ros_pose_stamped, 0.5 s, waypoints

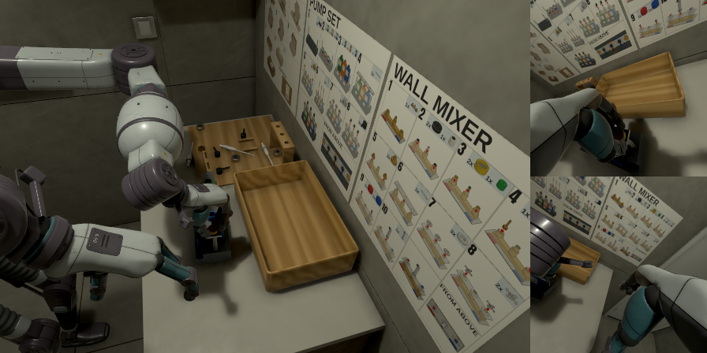R 613 -355 1210, 1 0 -100, 100 0 1, 119, tips 21 -14 152, 30 130 154, 6 130 154. L 707 -100 1028, -1 -1 -100, -74 -67 1, 18, tips 21 -39 153, 34 -77 154, 9 -77 155. Camera 765 -637 1711, 10 72 -69, 99 -11 2
right_pose: {position: {x: 0.6129, y: -0.3546, z: 1.2099}, orientation: {x: 0.707, y: 0.707, z: 0.003, w: 0.001}}
right_gripper: {position: 0.1190}
right_thumb: {thumb_x: 0.0213, thumb_y: -0.0137, thumb_z: 0.1519}
right_index: {index_x: 0.0299, index_y: 0.1297, index_z: 0.1536}
right_middle: {middle_x: 0.0058, middle_y: 0.1303, middle_z: 0.1545}
left_pose: {position: {x: 0.7066, y: -0.0998, z: 1.0277}, orientation: {x: 0.914, y: -0.406, z: -0.004, w: 0.006}}
left_gripper: {position: 0.0180}
left_thumb: {thumb_x: 0.0213, thumb_y: -0.0389, thumb_z: 0.1531}
left_index: {index_x: 0.0336, index_y: -0.0772, index_z: 0.1542}
left_middle: {middle_x: 0.0089, middle_y: -0.0774, middle_z: 0.1550}

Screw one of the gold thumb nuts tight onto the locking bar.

right_pose: {position: {x: 0.6126, y: -0.3540, z: 1.2101}, orientation: {x: 0.707, y: 0.708, z: 0.003, w: 0.001}}
right_thumb: {thumb_x: 0.0212, thumb_y: -0.0135, thumb_z: 0.1519}
right_index: {index_x: 0.0300, index_y: 0.1295, index_z: 0.1536}
right_middle: {middle_x: 0.0057, middle_y: 0.1302, middle_z: 0.1545}
left_pose: {position: {x: 0.7049, y: -0.0974, z: 1.0299}, orientation: {x: 0.623, y: -0.782, z: -0.002, w: 0.009}}
left_gripper: {position: 0.0028}
left_thumb: {thumb_x: 0.0219, thumb_y: -0.0497, thumb_z: 0.1502}
left_index: {index_x: 0.0328, index_y: -0.0731, index_z: 0.1532}
left_middle: {middle_x: 0.0090, middle_y: -0.0704, middle_z: 0.1520}
